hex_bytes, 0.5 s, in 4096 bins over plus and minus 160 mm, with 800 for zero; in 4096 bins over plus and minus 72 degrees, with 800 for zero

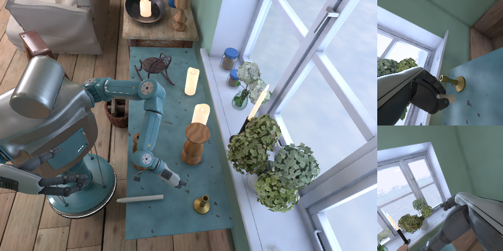R -231 550 256, 64 42 65, 73 -7 -68, 96, tips 15 -12 123, 21 106 124, 4 106 125. L 69 993 404, 38 90 22, -80 20 57, 11, tips 16 -33 124, 21 -58 125, 3 -62 125. Camera 1898, 10 80 59, 99 -12 0

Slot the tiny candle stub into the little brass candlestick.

8008008018008008000008008008008008008008008008006702DF83D9EC87AA04FFF7EF7FC7FE80080080080780E7FF
